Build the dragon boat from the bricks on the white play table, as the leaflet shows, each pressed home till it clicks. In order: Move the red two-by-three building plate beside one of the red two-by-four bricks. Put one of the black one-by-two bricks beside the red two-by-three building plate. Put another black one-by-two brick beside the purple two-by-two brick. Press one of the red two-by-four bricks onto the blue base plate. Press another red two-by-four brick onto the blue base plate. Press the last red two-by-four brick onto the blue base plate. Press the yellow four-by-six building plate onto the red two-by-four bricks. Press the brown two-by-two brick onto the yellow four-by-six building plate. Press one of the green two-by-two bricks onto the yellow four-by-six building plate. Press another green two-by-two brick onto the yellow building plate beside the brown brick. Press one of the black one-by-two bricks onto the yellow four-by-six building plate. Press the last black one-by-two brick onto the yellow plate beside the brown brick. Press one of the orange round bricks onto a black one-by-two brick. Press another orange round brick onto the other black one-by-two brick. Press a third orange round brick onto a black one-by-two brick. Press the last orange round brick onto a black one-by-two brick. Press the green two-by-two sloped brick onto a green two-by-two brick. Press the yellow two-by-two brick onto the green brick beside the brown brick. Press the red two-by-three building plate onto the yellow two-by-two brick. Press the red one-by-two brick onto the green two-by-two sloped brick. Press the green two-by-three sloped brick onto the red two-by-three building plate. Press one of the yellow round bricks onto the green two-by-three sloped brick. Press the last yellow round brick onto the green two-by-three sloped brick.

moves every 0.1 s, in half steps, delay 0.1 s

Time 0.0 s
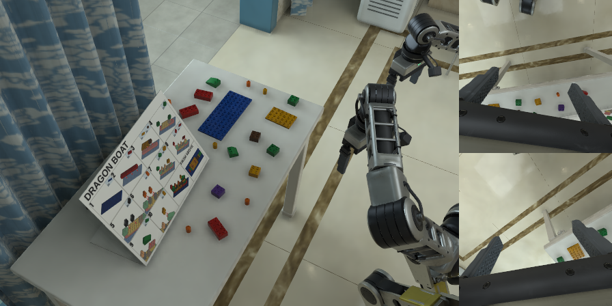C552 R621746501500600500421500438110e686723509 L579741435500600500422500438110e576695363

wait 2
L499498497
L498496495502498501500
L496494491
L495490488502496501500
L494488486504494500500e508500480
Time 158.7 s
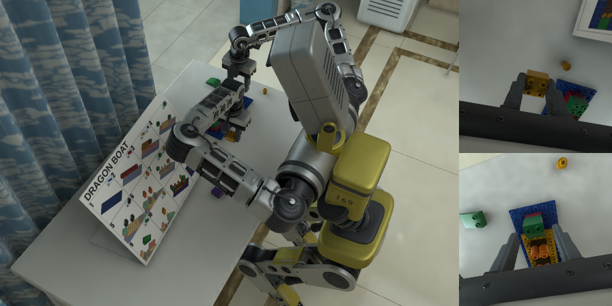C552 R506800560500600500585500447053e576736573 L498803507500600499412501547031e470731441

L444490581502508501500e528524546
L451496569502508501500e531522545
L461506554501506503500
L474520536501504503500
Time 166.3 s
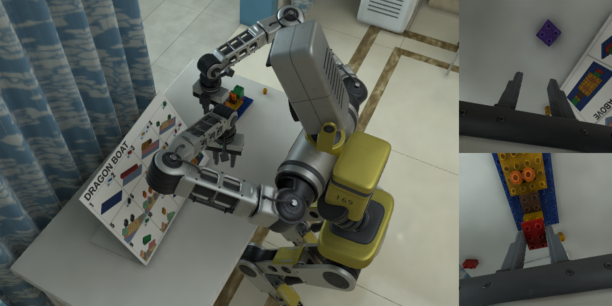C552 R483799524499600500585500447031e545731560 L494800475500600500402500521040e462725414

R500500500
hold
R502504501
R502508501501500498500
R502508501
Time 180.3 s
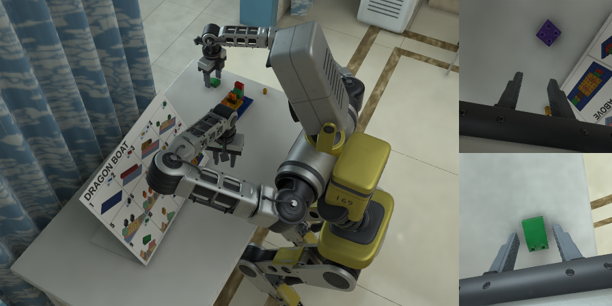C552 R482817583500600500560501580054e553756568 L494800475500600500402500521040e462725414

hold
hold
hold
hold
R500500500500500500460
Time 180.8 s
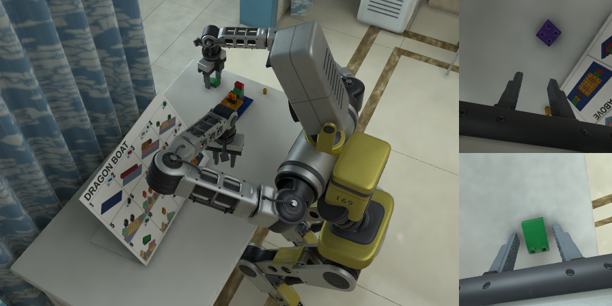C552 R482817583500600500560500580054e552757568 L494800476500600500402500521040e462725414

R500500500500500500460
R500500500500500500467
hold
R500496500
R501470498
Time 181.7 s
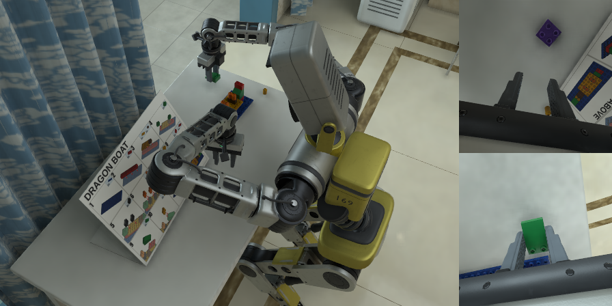C552 R482806578500600500547500588031e554751569 L494801476500600500402500521040e462725414

R500462408498426499500
R501472406498424499500
R502478404500424500500
R502482404500424500500e486486493
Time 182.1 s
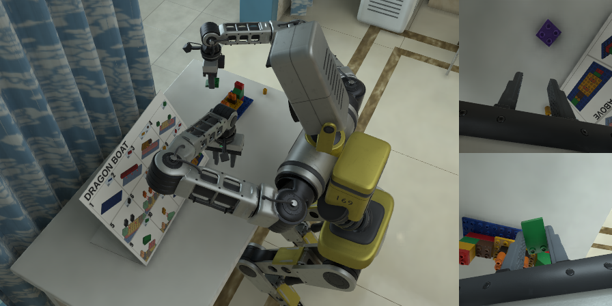C552 R483798558500600501493499600031e554749568 L494801476500600500402500521040e462725414

R501486406499424497500
R501490411499428497500
R501492415500432500500
R500496426500440500500
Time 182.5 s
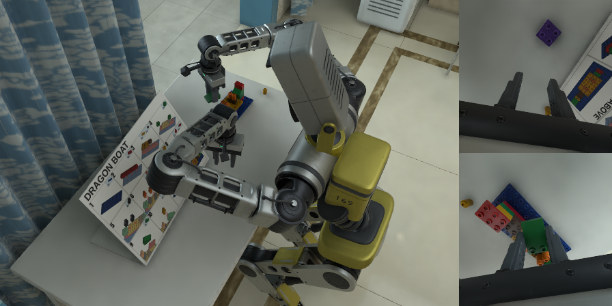C552 R483795538500600501441499581031e548747566 L494801475500600500402500521040e462725414

R499502436498450499500
R499514454498464499500
R500520469500476500500
R501514485500488500500
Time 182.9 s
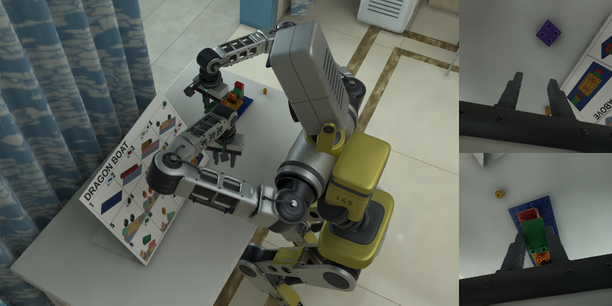C552 R483796526500600501417500556031e544748563 L494800475500600500402500521040e462725414

hold
hold
R500500500500500500500
R500502500
R500506500
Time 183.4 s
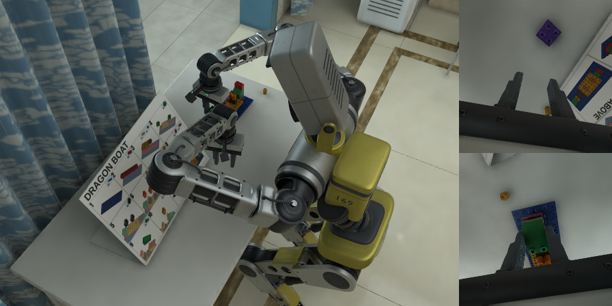C552 R483797524500600501415500553031e544749563 L494800476500600500402500521040e462725414

R499510502497500501500
hold
R497502501
R499502497
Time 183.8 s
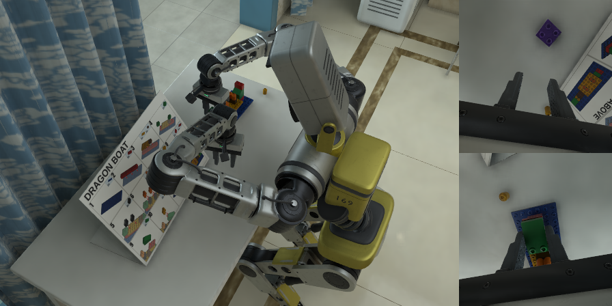C552 R483799525500600500415500553031e544749563 L494800476500600500402500521040e462725414

R502502496
R503502499
R503504504
R501512503
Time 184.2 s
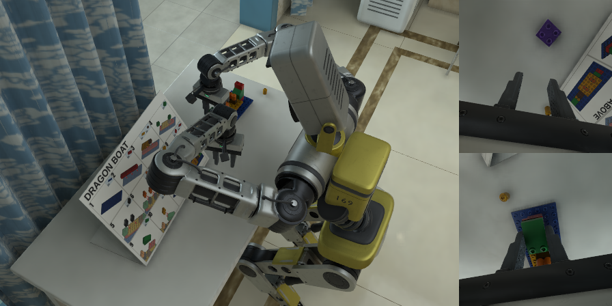C552 R483799524500600500415500553031e544749563 L494800475500600500402500521040e462725414

R500522500
R500526500
R500522500
R500512500
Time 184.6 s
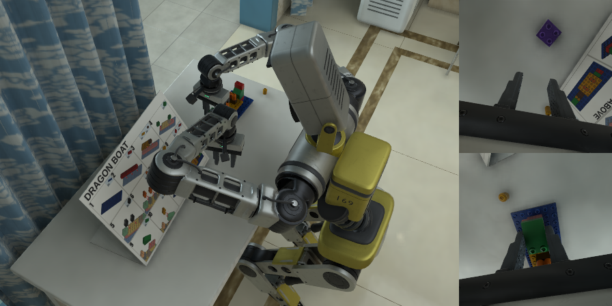C552 R483800525499600500415500553031e544750563 L494800475500600500402500521040e462725414

R500504500
R500502500
hold
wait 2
R500502500501498498515 L500500500500500500497
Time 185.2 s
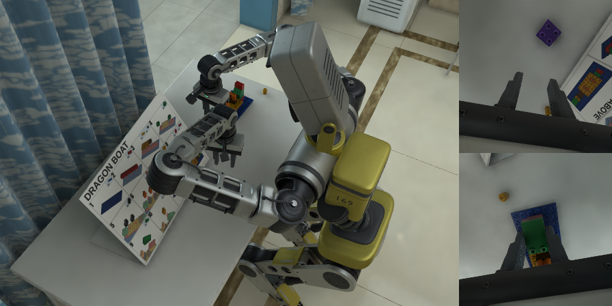C552 R483800525500600500415500553031e544750563 L494800475500600500402500521040e462725414

R500502500501498498509
R500500500500500500500
hold
R501484503 L497502510500498500500
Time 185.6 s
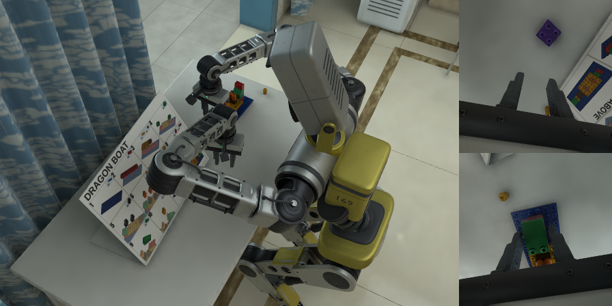C552 R483800524500600500415500553040e544750563 L494800475500600500402500521037e462725414

R503460504499502502500 L492504525500492500500
R516444517499510502500 L488506541500486500500
R541446539500522500500 L487508552500484500500
R562462559500532500500 L485510560500482500500
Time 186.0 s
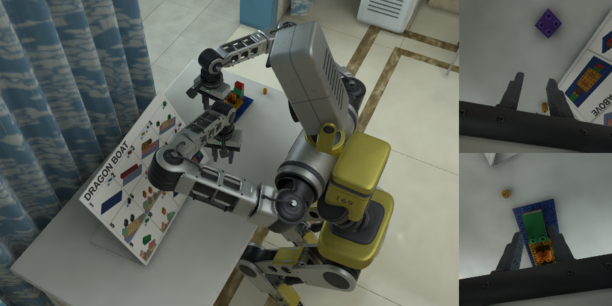C552 R486791527499600500418500557040e549746566 L492801482500600500401500514037e463727421

R574484570500540500500 L482510565500478500500
R580504575499542497500e599500535 L481512567500478500500e514510552
R581518578499542497500 L482512565502478501500e516510551
R581526578501542498500 L484514557502482501500e515512544
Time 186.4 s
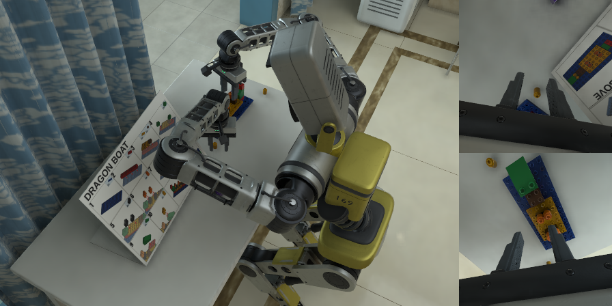C552 R502789543499600500438500579040e570746574 L488804496500600499400500498037e466730432

R580534575501542498500 L487516547500484500500
R577538574500540500500 L491518534502488501500
R574542570500538500500 L494522520502494501500
R566544564501536498500 L497516510
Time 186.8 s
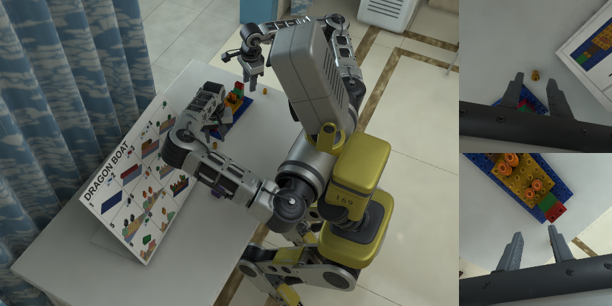C552 R517795557500600500462500593040e587749575 L486807505500600500401500488037e468732438

R555546551501530498500 L498508504500498500500
R540546536500520500500
R522542523500510500500
R510532512500506500500
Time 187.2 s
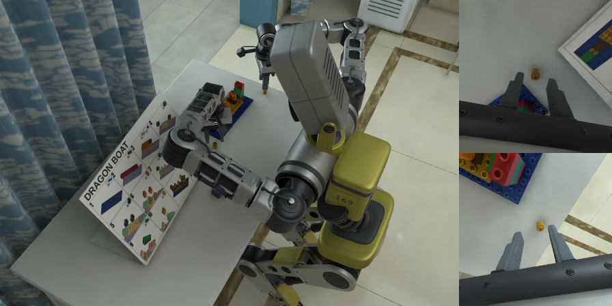C552 R530806569500600500485500599040e602752573 L486809506500600500401500486037e468734439

L500500500
hold
hold
R500500500
